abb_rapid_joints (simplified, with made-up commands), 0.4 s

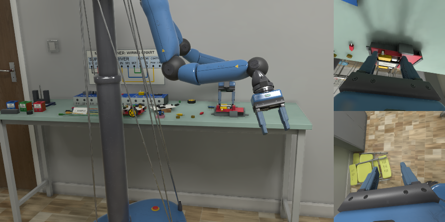R joints 35 8 90 -26 -75 -112, 429 -574 954, 7 -57 -82, -97 14 -18, 60. L joints 13 29 44 25 -90 -127, 527 222 860, -17 -47 -87, 94 -34 0, 65. Torso joints 819. Base. Camera -40 -1493 1270, 12 96 -24, 99 -14 -3
T_ROB_R: MoveAbsJ [34.8,8.0,90.1,-26.3,-75.0,-111.9], v10, fine, tool0;
T_ROB_R: g_MoveTo 60.4;
T_ROB_L: MoveAbsJ [12.9,28.7,44.1,24.8,-90.3,-126.7], v10, fine, tool0;
T_ROB_L: g_MoveTo 64.8;
Set_torso [819.1];
Set_base [0.0,0.0,0.0];

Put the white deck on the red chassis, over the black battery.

T_ROB_R: MoveAbsJ [34.8,8.0,90.2,-26.3,-75.0,-111.9], v10, fine, tool0;
T_ROB_L: MoveAbsJ [13.7,24.7,57.0,25.1,-98.4,-123.9], v150, fine, tool0;
Set_base [-0.1,0.1,0.0];
